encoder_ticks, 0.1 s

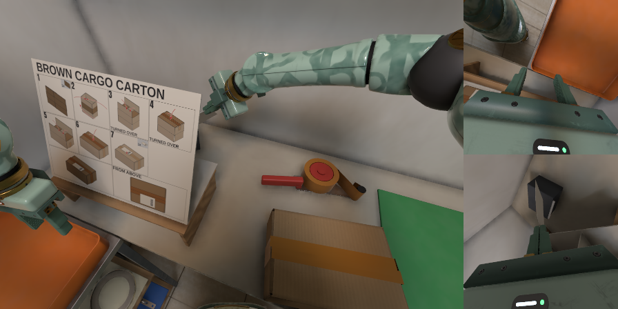R joints 102 11 -116 72 121 -30 -71, 603 67 220, 32 62 -71, -65 -40 -64, 0. L joints 44 84 -45 135 128 -119 80, 278 359 192, -16 4 -99, 17 98 1, 55. Torso joints 376. Base. Head 0 50. Camera 130 0 588, 64 0 -77, 0 -100 0
3213,2173,734,2870,3427,1711,1236,0,2545,3004,1535,3586,3506,692,2958,55,376,0,0,2048,2047,2621

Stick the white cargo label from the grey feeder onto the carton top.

3214,2173,734,2871,3426,1712,1237,0,2544,3007,1535,3588,3505,695,2956,55,376,-1,0,2046,2047,2621
